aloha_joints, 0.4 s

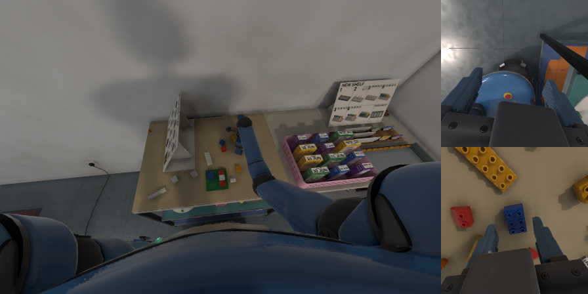R joints -4 24 73 0 -98 120, 582 -184 900, 0 0 -100, -90 44 0, 54. L joints 80 0 47 0 -47 0, 121 452 601, 0 0 -100, 98 -18 0, 94. Torso joints 768. Base. Camera 100 -7 1681, 54 -6 -84, -11 -99 0
[1.401, -0.005, 0.816, -0.001, -0.812, -0.006, 1.00, -0.063, 0.426, 1.280, -0.002, -1.709, 2.092, 0.58, 0.768, 0.000, 0.000, 0.000]

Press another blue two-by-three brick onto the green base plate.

[1.401, -0.004, 0.815, 0.000, -0.812, -0.007, 1.00, -0.068, 0.422, 1.225, -0.002, -1.648, 2.096, 0.58, 0.768, 0.000, 0.000, 0.000]
